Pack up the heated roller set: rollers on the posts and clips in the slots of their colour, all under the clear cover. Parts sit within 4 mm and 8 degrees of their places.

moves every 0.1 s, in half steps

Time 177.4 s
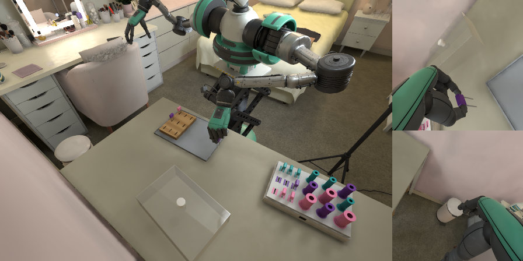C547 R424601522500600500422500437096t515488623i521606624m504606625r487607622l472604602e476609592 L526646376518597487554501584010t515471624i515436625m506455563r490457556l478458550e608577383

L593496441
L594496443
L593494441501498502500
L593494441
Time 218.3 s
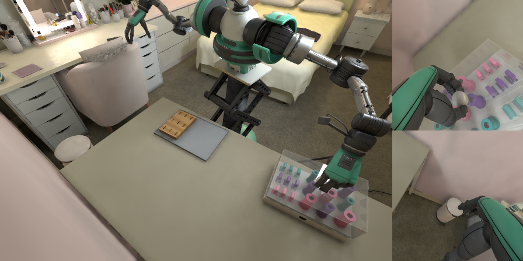C547 R425601522499600500422500437096t515488623i521606624m504606625r487607622l472604602e476608592 L606643326505600506560492580019t515471624i524436625m506439625r490457556l478458550e650597419

L505508503498500507500
L503508503498500507500
L501506502
hold
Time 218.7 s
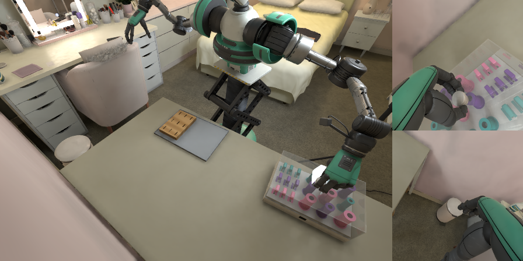C547 R425601522499600500422500437096t515488623i521606624m504606625r487607622l472604602e476608592 L606644327502600505560495580018t515471624i524436625m506439625r490457556l478458550e651599420

hold
L498500501t501489497i499506498m500505497
Lt500496499i500502499m500502499
Lt500501500i500499500m500499500
Lt500501500i500499500m500498500
Lt500502500i500498500m500498500
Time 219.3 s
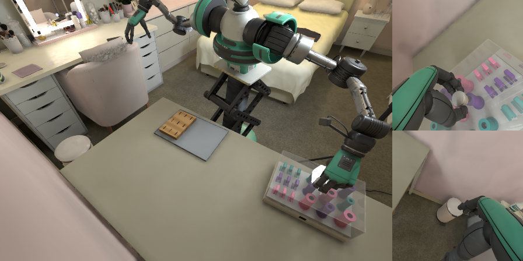C547 R425601522499600500422500437096t515488623i521606624m504606625r487607622l472604602e476608592 L606644327502600505560495580022t515473624i524435625m506438625r490457556l478458550e651599420

Lt500502500i500498500m500498500
Lt500505500i500494500m500492500r500501501l500501501
Lt500511500i500489500m500484500r500503503l501503503
Lt500509500r500502506l500501504
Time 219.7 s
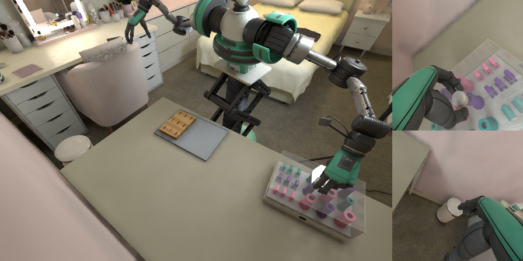C547 R425601522499600500422500437096t515488623i521606624m504606625r487607622l472604602e476608592 L606644327502600505560495580034t515478624i524429625m506429625r490459557l478459552e651599420

Li500493500m500492500l500501503
Lr500500503l500500505
Lm500500501r500500502
L500496500r500500502l501500504
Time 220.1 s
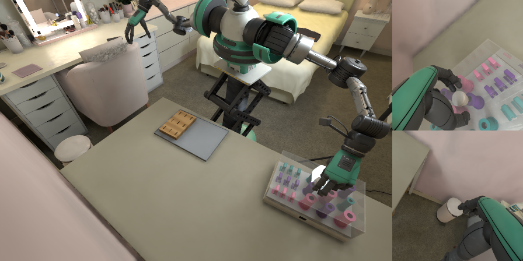C547 R425601522499600500422500437096t515488623i521606624m504606625r487607622l472604602e476608592 L606644327502600505560495580047t515484624i524422625m506421625r490460562l478461557e651599420

L500480500r500500502
L500462500r500500502
L501450502r500500502
L501442502e499498498
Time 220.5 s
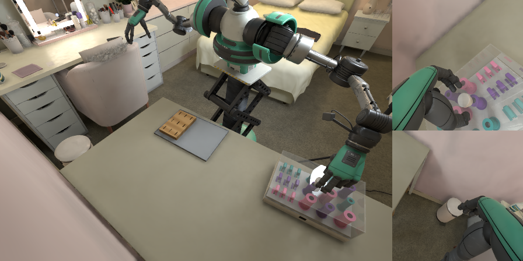C547 R425601522499600500422500437096t515488623i521606624m504606625r487607622l472604602e476608592 L606637327502600505560495580048t515484624i524422625m506421626r490460565l479460559e651597420

L507428510
L516418520500500500500
L531422541
L542436557e513514536
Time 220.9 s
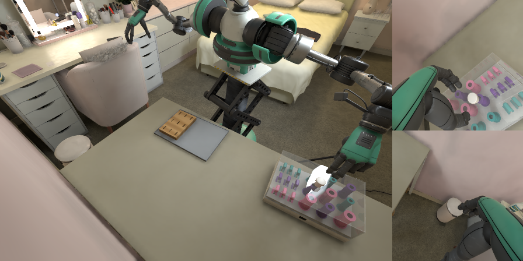C547 R424601522499600500422500437096t515488623i521606624m504606625r487607622l472604602e476608592 L609621332502600505560495580048t515484624i524422625m506421626r490460566l479460559e652597422

L541456555
L531472541
L517488522
hold
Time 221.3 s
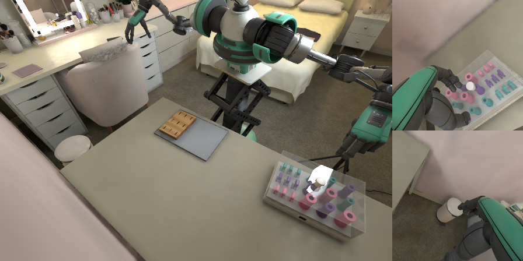C547 R425601522499600500422500437096t515488623i521606624m504606625r487607622l472604602e476608592 L616614341502600504560495580048t515484624i524422625m506421626r490460566l479460559e654599429

hold
hold
hold
hold
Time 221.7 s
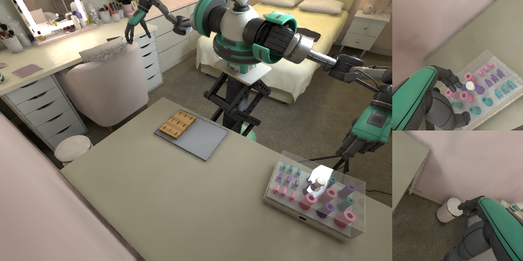C547 R425601522499600500422500437096t515488623i521606624m504606625r487607622l472604602e476608592 L616614341502600505560495580048t515484624i524422625m506421626r490460566l479460559e654599429

hold
hold
hold
hold
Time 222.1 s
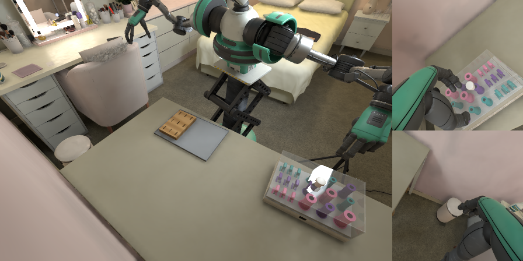C547 R425601522499600500422500437096t515488623i521606624m504606625r487607622l472604602e476608592 L616615341502600505560495580048t515484624i524422625m506421626r490460566l479460559e654599429

hold
hold
hold
hold
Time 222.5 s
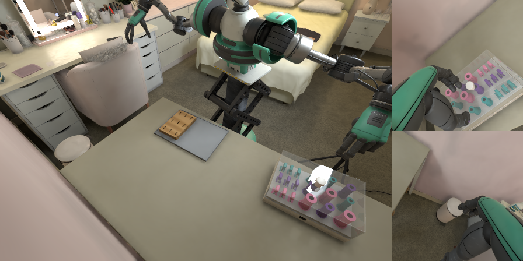C547 R425601522499600500422500437096t515488623i521606624m504606625r487607622l472604602e476608592 L616615341502600505560495580048t515484624i524422625m506421626r490460566l479460559e654599429

done
